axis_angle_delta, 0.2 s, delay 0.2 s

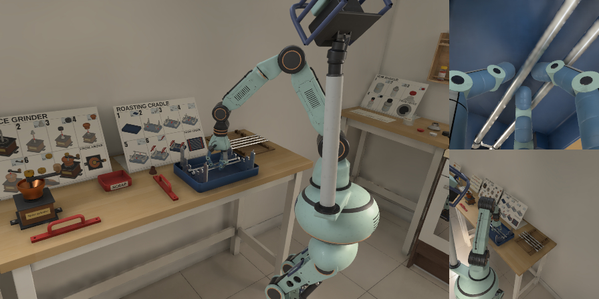R 408 162 954, 0 0 -100, 94 -35 0, 20, tips 0 -19 147, 15 8 146, -16 8 146. Base. Camera -304 1291 1604, 48 -79 -39, -84 -54 6

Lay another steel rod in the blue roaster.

position: 0.1 -0.9 4.9; gripper: 2.3; thumb: 0.0 0.0 0.0; index: 0.2 0.2 0.1; middle: -0.1 0.2 0.1
base: 0.0 0.0 0.0
